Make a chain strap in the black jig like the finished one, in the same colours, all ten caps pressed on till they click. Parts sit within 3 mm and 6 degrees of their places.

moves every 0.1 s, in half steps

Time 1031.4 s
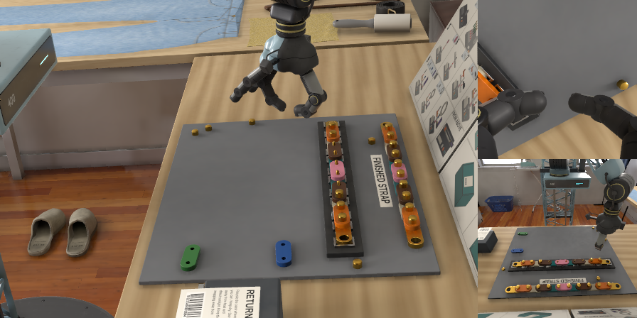C528 R512671626495600504421493561023t500476658i530624657m500523660r470624657e458523561

R421500572500480500500
R426508567500480502500
R433514560500482502500
R454522540500488502500
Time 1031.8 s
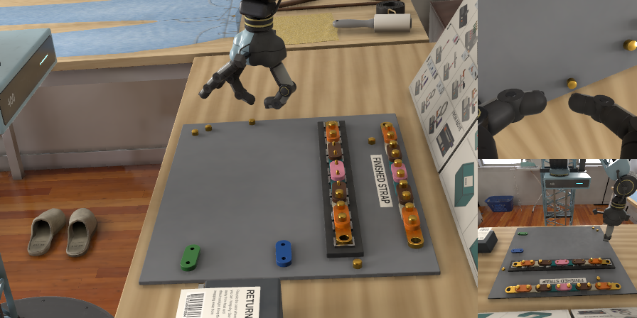C528 R497672640494600503413493549023t500476658i530624657m500523660r470624657e458520571

R475526520500494500500
R491520506
R496508503
hold
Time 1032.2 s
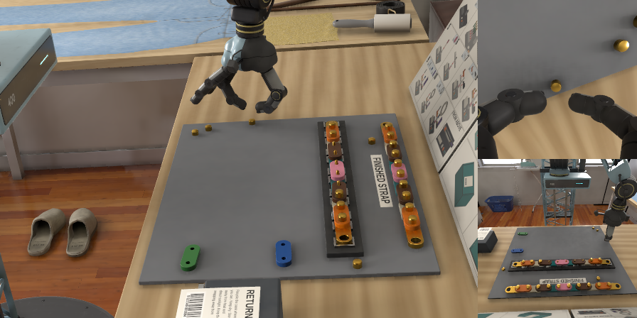C528 R493676643494600503412494547023t500476658i530624657m500523660r470624657e460521574

R500500500
hold
hold
R502516500
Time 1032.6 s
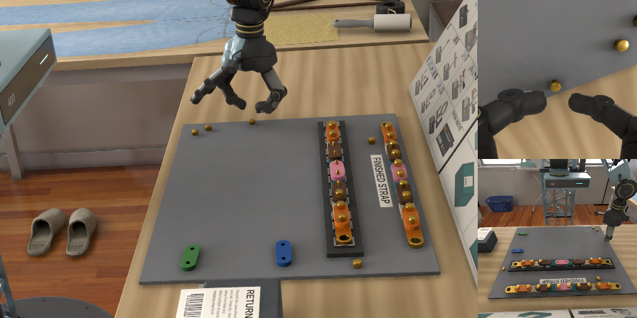C528 R493676643494600503412493547023t500476658i530624657m500523660r470624657e460521574

R502530500
R500538500
R500532500
R500520500
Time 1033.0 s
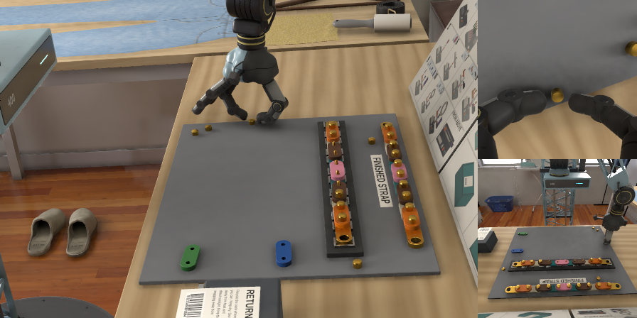C528 R494683643494600503412493547023t500476658i530624657m500523660r470624657e463525576

hold
hold
hold
Rt500503500m500496500
Rt500505500m500495500
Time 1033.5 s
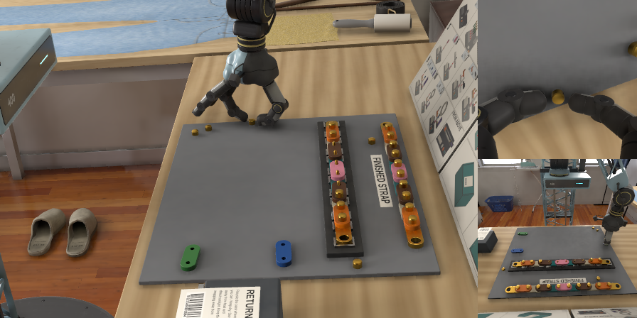C528 R494684643494600503412493547022t500476658i530624657m500522660r470624657e463526576

Rm500495500
Rt500504500m500495500
Rt500503500m500495500
Rt500503500m500495500
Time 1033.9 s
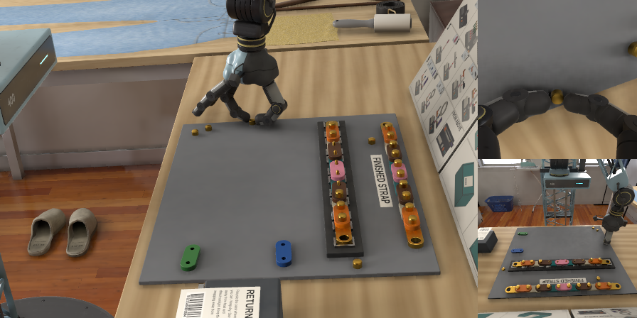C528 R494684643494600503412493547012t500481658i530624657m500516660r470624657e463526576

Rt500503500m500495500
Rt500501499i500500501m500496498r500500501
Rt500506496i500496503m500488493r500497503
Rt500512492i500493506m500480487r500493506
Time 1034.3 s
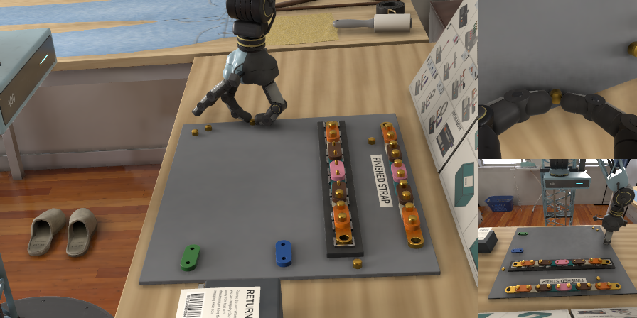C528 R494684643494600503412493547008t500482658i530624657m500513660r470625657e463526576

R500490500t500514491i500493506m500479485r500493506
R500474500t500515491i500492506m500477485r500492506
R505452493500496500500i500492506m500477486r500492506
R515432481500490500500i500492506r500492506
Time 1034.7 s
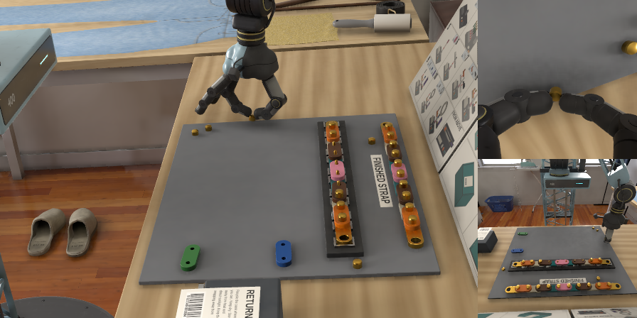C528 R494679643494600503411494546006t500482658i530614665m500512659r470615664e461523574

R534432462500484500500t500516490i500492505r500492505
R553448440500482502500i500492505r500492505
R566470426500480502500i500492505r500492505
R571488417500480500500i500492505r500492505e502528427
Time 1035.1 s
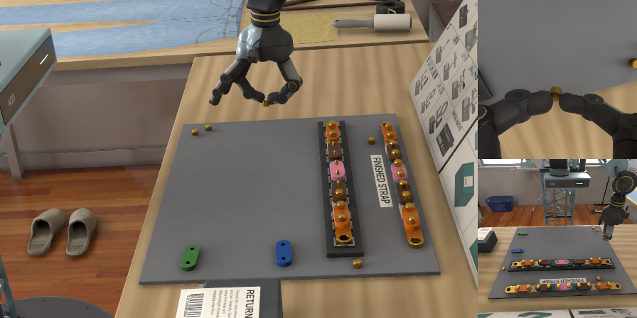C528 R503668632494600502406493534006t500483658i530605671m500512660r470606671e457520562

R571496417500480500500i500492504r500492505e505534432
R571502417500482500500
R573500419500482500500i500495502r500496502
R571502417500480500500i500496502
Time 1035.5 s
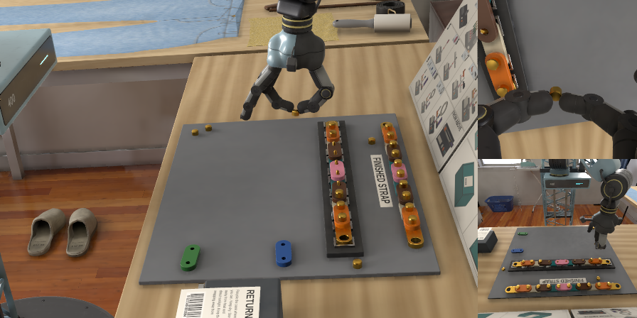C528 R518667615493600502403493521006t500483658i530597675m500512660r470598675e458528549

R569502419500480498500
R566504424500482498500
R554506438500486498500r500499500
R536512459
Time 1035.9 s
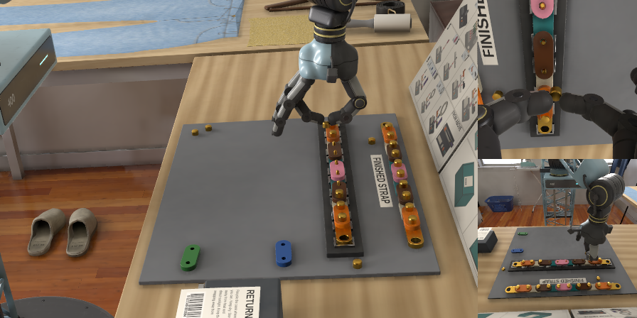C528 R532668599493600501401493508006t500483658i530594677m500512660r470597676e459535541

R519512479500496500500
R509506490r500498500
R503502495498500498500
hold
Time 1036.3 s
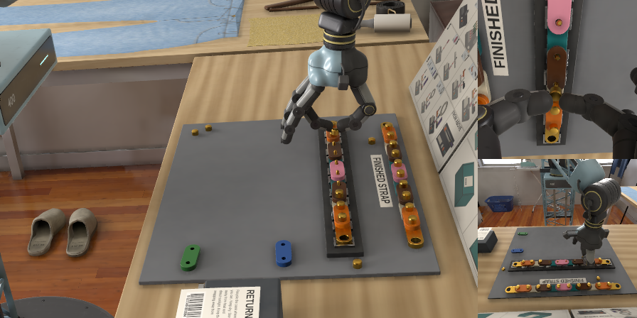C528 R534670596493600501400493506006t500483658i530594677m500512660r470594676e460537540

hold
hold
hold
R496506503501500496500
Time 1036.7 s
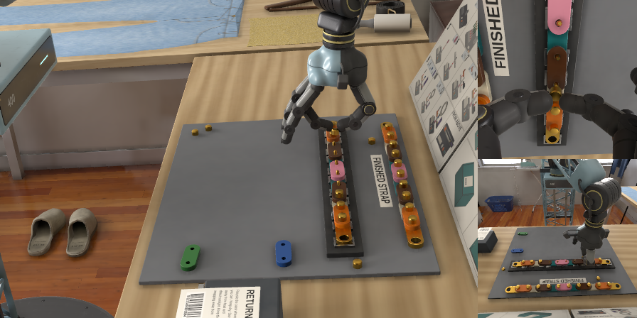C528 R534669596493600500400493507006t500483658i530594677m500512660r470594676e460537540

R494514503501500494500
R494518501499500494500
R498518502
R500516502
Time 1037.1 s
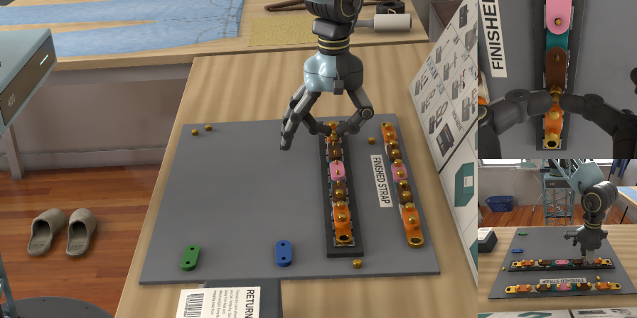C528 R534673596497600500400497506006t500483658i530594677m500512660r470594676e460536541

R500514500
hold
hold
hold
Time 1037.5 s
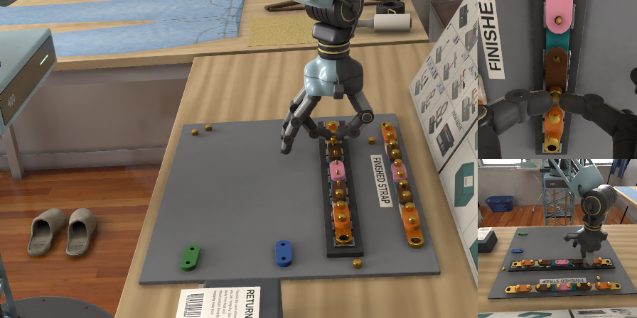C528 R534675596497600500400497507006t500483658i530594677m500512660r470594676e461537541

R500506500
R500512500
R500520500
R498524500
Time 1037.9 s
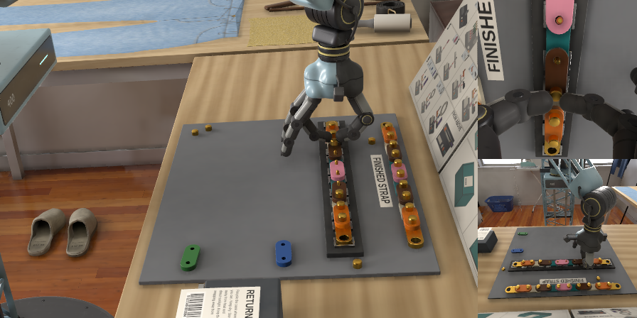C528 R534676596497600500400497507006t500483658i530594677m500513660r470594676e461538541

R498530500
R498534498
R498534498t500514493m500476486
R498526500
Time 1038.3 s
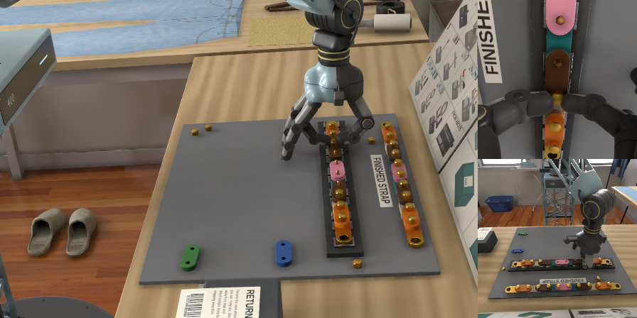C528 R534678596497600500400497507007t500483656i530594677m500514659r470594676e462539542

R498508498
R498496498e496502489
R498494500e496502489
Re499502494
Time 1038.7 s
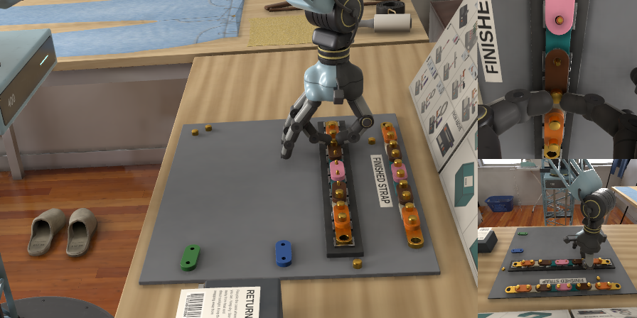C528 R534677596497600500400497507006t500483658i530594677m500513660r470594676e461539540

Rt500515491m500476484
hold
R500498498
R500494498
R500492500
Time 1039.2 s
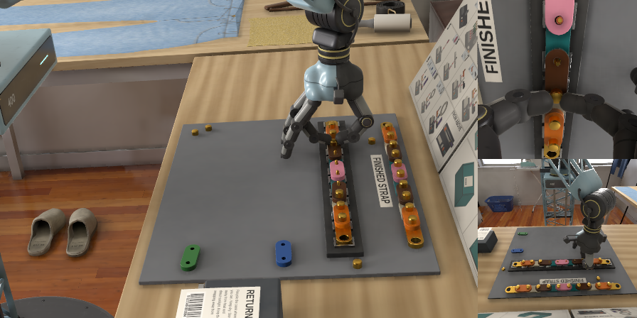C528 R534677596497600500400497507006t500483658i530594677m500513660r470594676e461539540

hold
hold
hold
R500502498t500508496m500487493
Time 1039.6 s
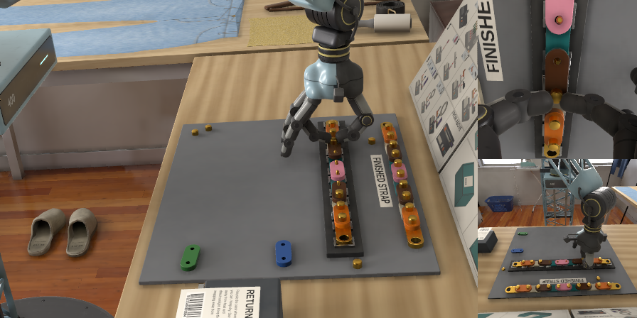C528 R534676596497600500400497507006t500483658i530594677m500513660r470594676e461539540

R500504498t500499500m500499500
Rm500501500
Rt500499500
Rt500499500m500501500
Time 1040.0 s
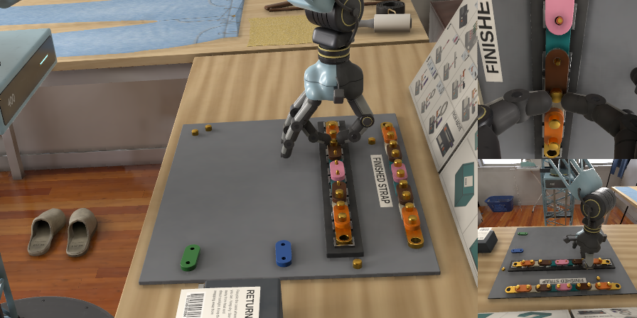C528 R534677596497600500400497507009t500482658i530594677m500514661r470594676e461539540

Rt500499500i500502499m500501500r500502499
Rt500495499i500506497m500506499r500506498
R498498500t500491500i500517491m500509499r500518491
R496486503t500493500i500520489r500518490
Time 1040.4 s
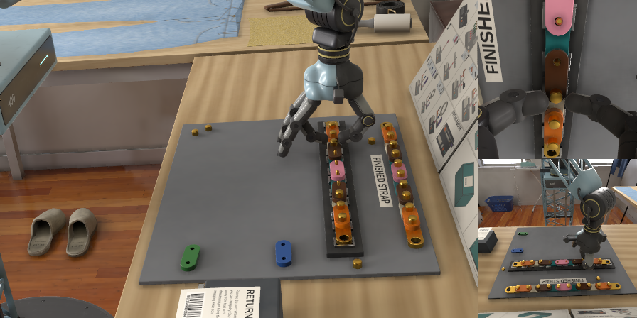C528 R533676596497600500400497507021t500476658i530604672m500520660r470605671e461539540

R489470508t500497500i500518488m500504500r500516490
R466468524500502502500i500513490r500515489
R440478541500504502500t500501500i500510492m500499500r500512491
R420488554500504502500i500508494
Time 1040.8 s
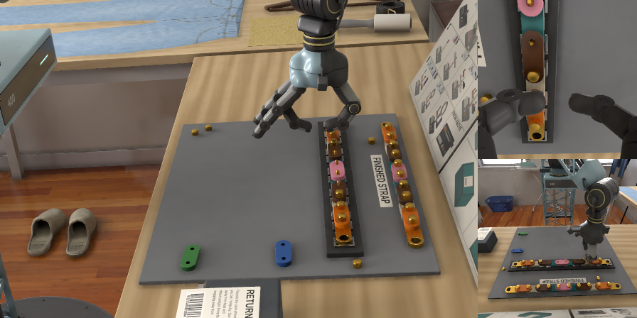C528 R525671602496600500400496508024t500475657i530622659m500523660r470623659e458533542

R412494558500506502500
R409498560500506502500r500501499
R411500560500506502500i500501499
R411498560500504502500i500502498
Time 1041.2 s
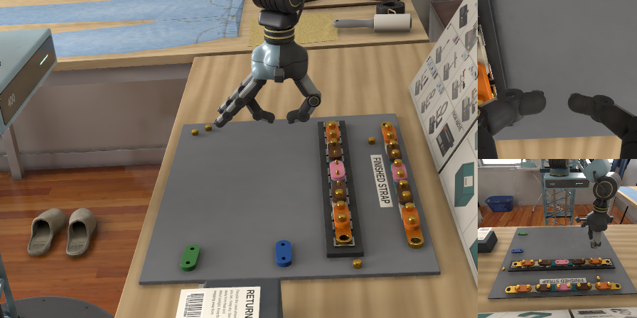C528 R506671615496600500401496513023t500475658i530623659m500522660r470623658e455523549

R411498560500504502500r500502498e492470534
R409500560501506504500e492474536
R409500560501506504500i500503497e493474542
R411500560501506504500
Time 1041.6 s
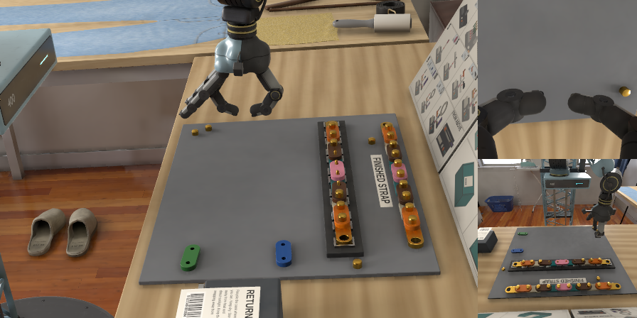C528 R487671627495600501402495516023t500475658i530623659m500522660r470623659e453517558

R412500558
R416508555500504502500
R425514549502504502500
R447522535502504502500
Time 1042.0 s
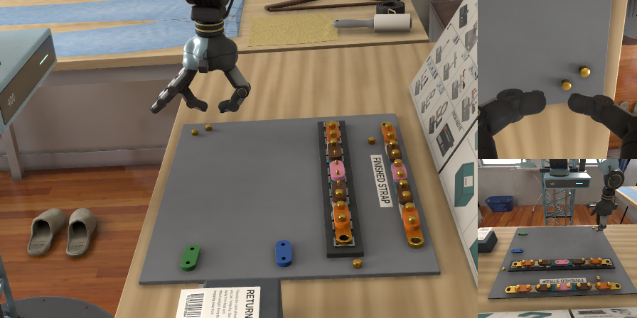C528 R471673638494600501402494520023t500475658i530623659m500522660r470623659e452512570

R472526517
R491520506
R496508503500500502500
hold
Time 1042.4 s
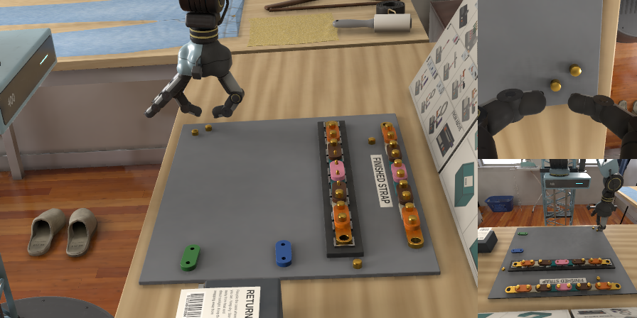C528 R469676640493600502402493520023t500475658i530622659m500522660r470623659e454514574

R500500500
hold
hold
R500514500
R500530500
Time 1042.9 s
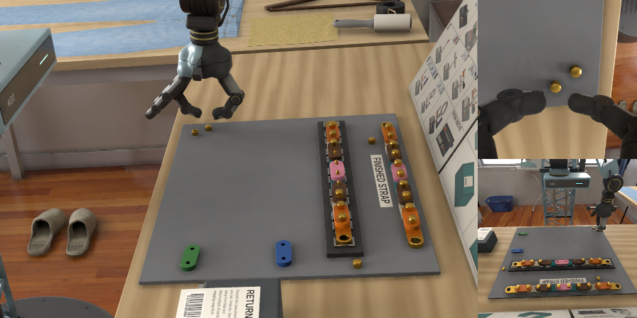C528 R469678640493600502402493520023t500475658i530622659m500522660r470623659e455514574

R500538500
R500534500
R500520498
hold
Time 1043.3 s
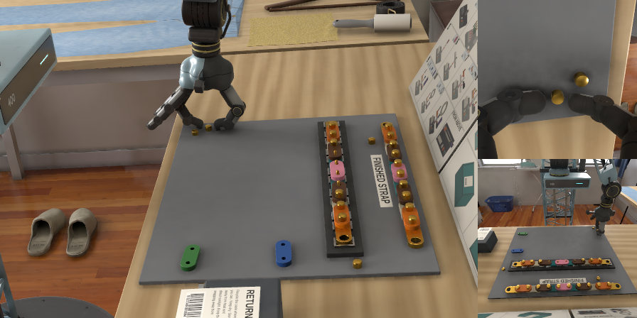C528 R469684640493600502402493520023t500475658i530622659m500522660r470623659e458519577

R498500500
hold
R500500500t500502500i500502498m500498500r500502498
Rt500505500m500495500
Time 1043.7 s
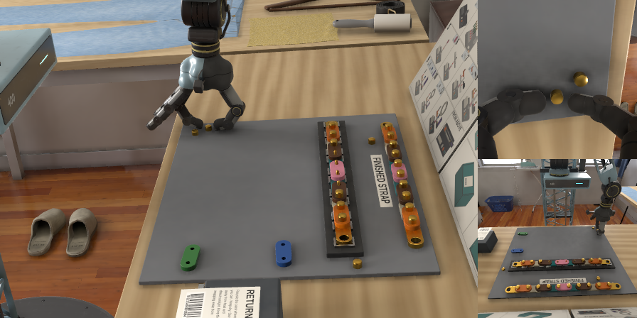C528 R469684640493600502402493520022t500476658i530622659m500521660r470623659e458518577

hold
Rt500504500m500495500
Rt500503500m500495500
Rt500503500m500495500
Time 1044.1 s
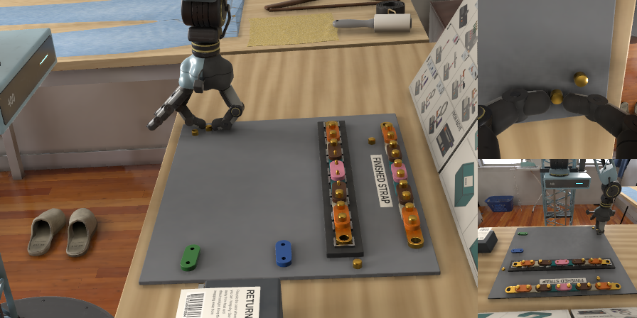C528 R469684640493600502402493520012t500480658i530621660m500515660r470622659e458518577

Rt500503500m500495500
Rt500504500m500495500
Rt500504497i500502498m500492496r500501499
Rt500509494i500498501m500484490r500497502
R500498500t500513491i500494505m500478484r500493505
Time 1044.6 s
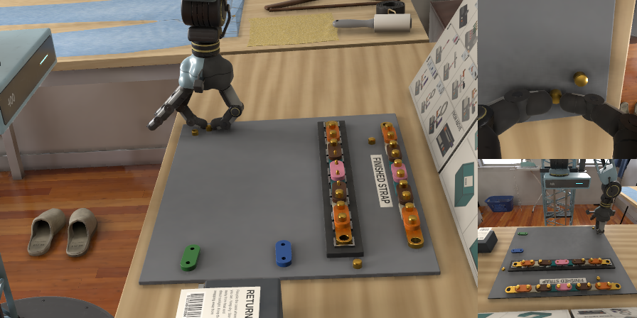C528 R469684640493600502402493520007t500482658i530620661m500512660r470621661e458518577

R500484500i500493506r500492506
R502464498t500515491i500494504m500477485r500494504
R512440490500498500500i500495504r500498502
R527430477500496500500i500495503
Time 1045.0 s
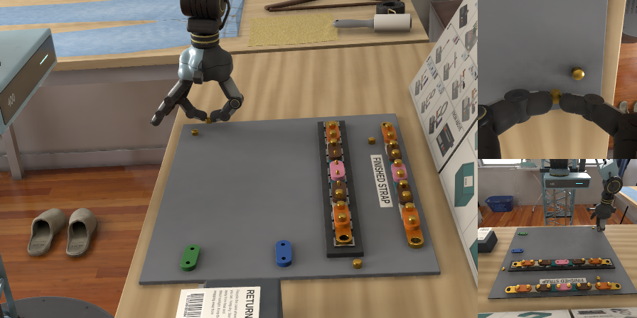C528 R470677639493600501402493520006t500482658i530611668m500512660r470607671e454514573

R550440459500496500500i500494504r500502499
R568458444500496500500
R582478433500496502500i500495503e497518423
R584492431500496500500e504530428
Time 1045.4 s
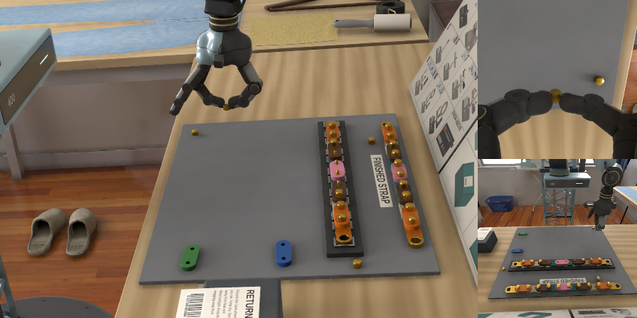C528 R482667629493600501402493517006t500482658i530605672m500512660r470608670e450513560

R584500431500496500500e508532438
R584502431500494500500i500498501e505530448
R584500431500494500500e506530452
R584502431500496498500e507532456
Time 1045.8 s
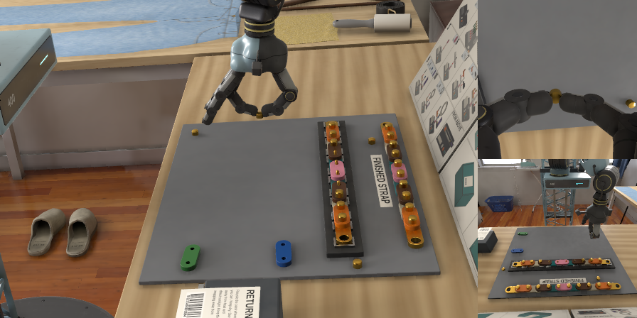C528 R500667614492600501401492513006t500482658i530602673m500512660r470607671e451520547

R584500431500496498500i500498501
R584502431500496498500
R586500431500496498500
R584502431500496498500
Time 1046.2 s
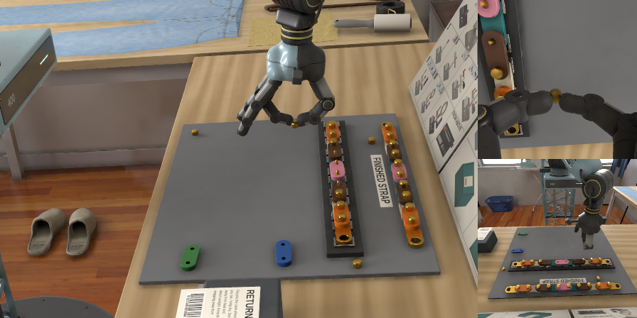C528 R517667599493600501401493510006t500482658i530601674m500512660r470607671e453527539

R578502436498496498500i500498501
R569506442498496498500
R551508457500496498500
R532512472
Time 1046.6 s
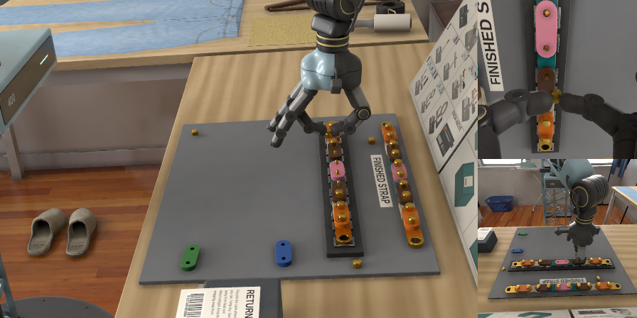C528 R531668587493600501400493507006t500482658i530599675m500512660r470607671e456535534

R516510487
hold
hold
hold
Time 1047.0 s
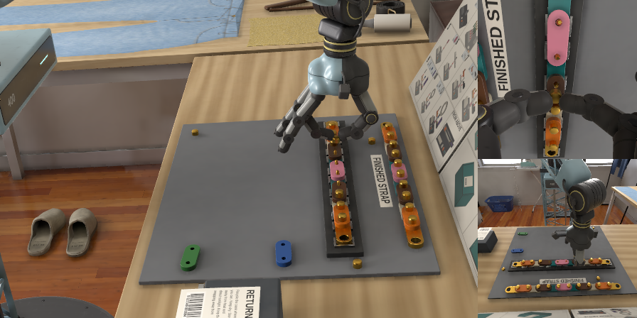C528 R533670586493600501400493506006t500482658i530599675m500512660r470607671e457536534

hold
R498508500
R496516501
R496520501
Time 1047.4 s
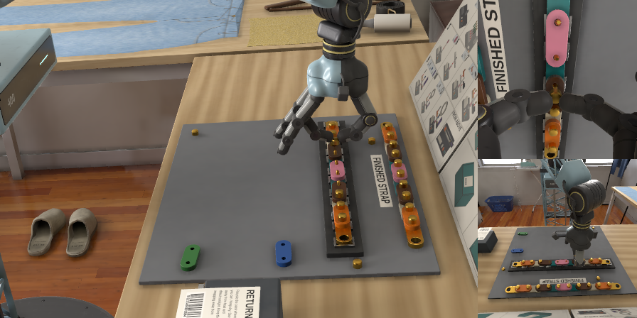C528 R533671586493600501400493507006t500482658i530599675m500512660r470607671e457537534

R500518500
R500516500
R500514500
hold
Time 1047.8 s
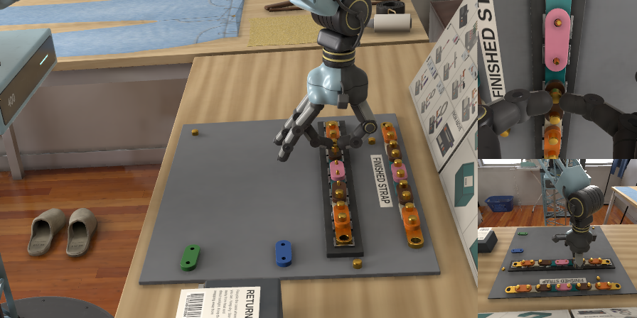C528 R533675586493600501400493507006t500482658i530599675m500512660r470607671e458539534

R500502500
hold
hold
R500506500
R500512500
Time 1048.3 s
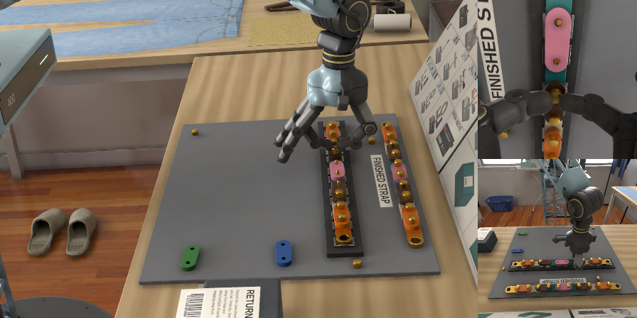C528 R533676586494600501400493507006t500482658i530599675m500512660r470607671e458539534

R500520500e508518497
R500524500
R498530500
R498532498
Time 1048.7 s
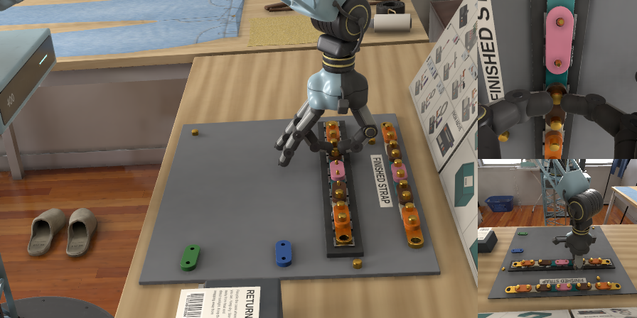C528 R533677586494600501400494507007t500483656i530599675m500514658r470607671e459541534

R498532498
R498528498
R498512498
R496496499
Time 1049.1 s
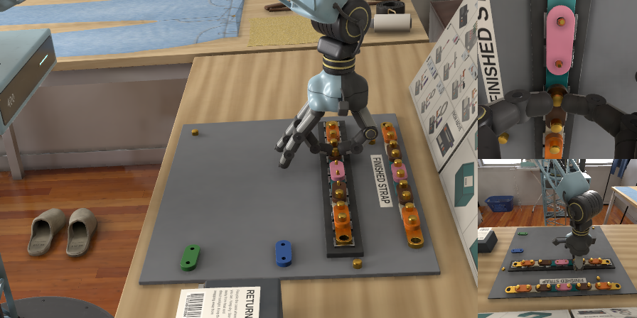C528 R533678586494600501400494506007t500483656i530599675m500514659r470607671e459541534

R496496501
R498498500
hold
hold
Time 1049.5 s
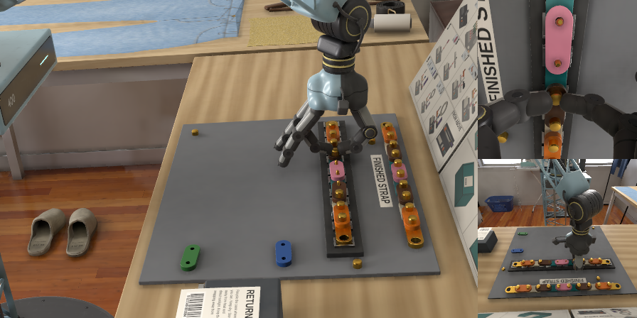C528 R533677586494600501400494506007t500482657i530599675m500513659r470607671e459541534

hold
R500498500
R500494500
hold
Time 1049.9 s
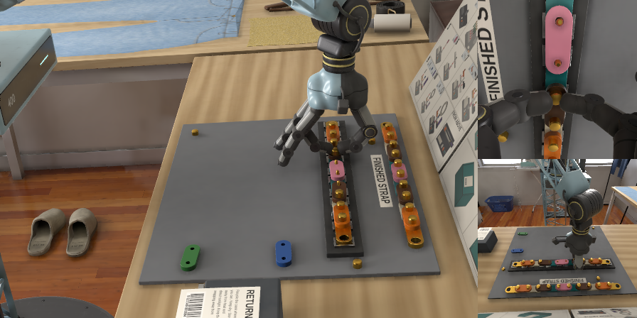C528 R533677586494600501400493507006t500483657i530599675m500512660r470607671e459540534

hold
hold
Rt500512493i500499500m500482489r500501500
R500498500t500504498m500493497
Rt500499500i500501500m500499500
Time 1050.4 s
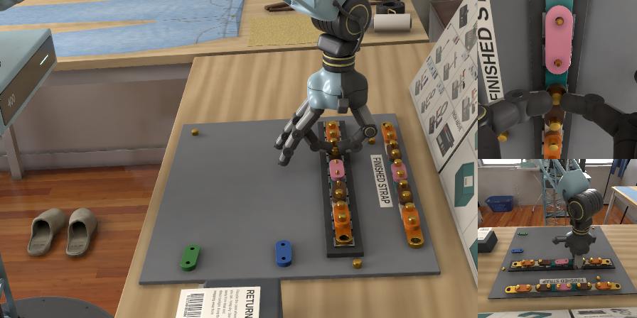C528 R533677586493600501400493507007t500482657i530598675m500512660r470607671e459540534

Ri500501500m500501500r500501500
Rt500499500r500498502
Rt500499499m500501499
Rt500497499m500503499r500499501
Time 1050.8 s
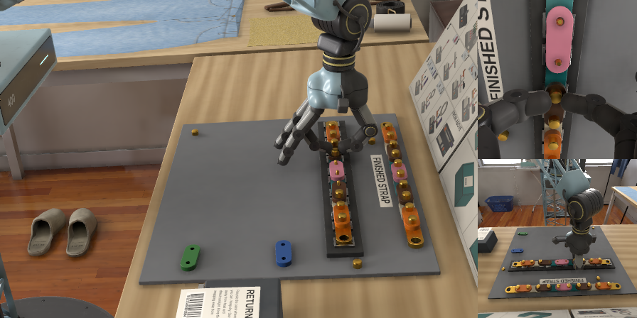C528 R533676586493600501400493507010t500481658i530600675m500514660r470607671e459540534

R498496500t500492500i500508495m500509499r500506496
R496484501t500494500i500513492m500508500r500512492
R491472506t500497501i500515491r500508494
R467472522500502500500i500514490m500502501r500511491
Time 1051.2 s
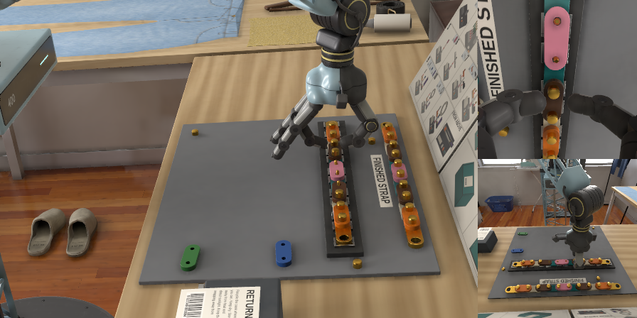C528 R532673586494600501400494507023t500475657i530610668m500522659r470613667e458538534

R440480541i500512491
R422488554498504500500i500510492r500510491
R417494559500506502500i500507494r500507494e485460521
R413500560500506502500e488464522
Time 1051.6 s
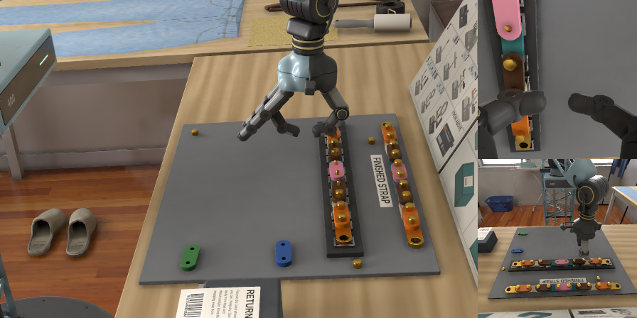C528 R518671597494600501401494510023t500476658i530623659m500522660r470617664e454529538

R413500560500504502500e488464526
R411500560500504502500i500502498r500505496e490464534
R413498561500504502500r500505496e488464537
R413498560500504502500i500503497r500505496e491466540
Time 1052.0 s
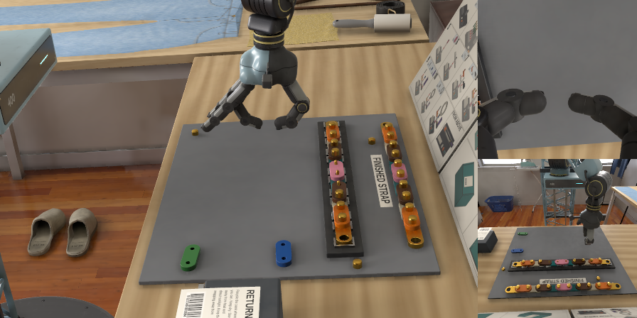C528 R500671609494600501401494513023t500476658i530622659m500522660r470620661e451521545

R413498560500504500500r500504496e491468542
R413500560500506500500r500503497e492468546
R413500560502506502500e492470550
R413500560502504502500e493474554
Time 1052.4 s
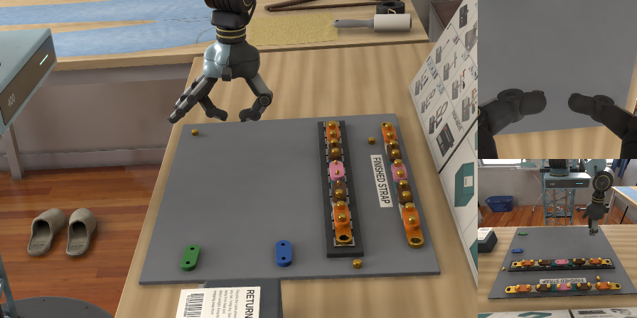C528 R482671621494600501402494517023t500476658i530622659m500522660r470624657e449513556

R415502559500504502500e496476558
R418508555500504502500e500484559
R429514549500504502500e504490558
R451522533e510502545
